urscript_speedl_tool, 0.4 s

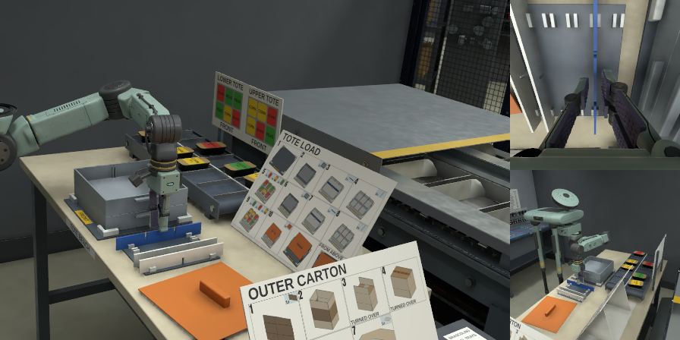R -176 670 1404, 0 100 0, -55 0 83, 18. Base. Camera 1549, 3 34 94, 100 -9 0

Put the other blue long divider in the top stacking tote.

speedl(in_tool([0.000, 0.000, 0.042, 0.00, 0.00, 0.00]), a=5)
rq_move(255)
set_base([0.000, 0.000, 0.000])
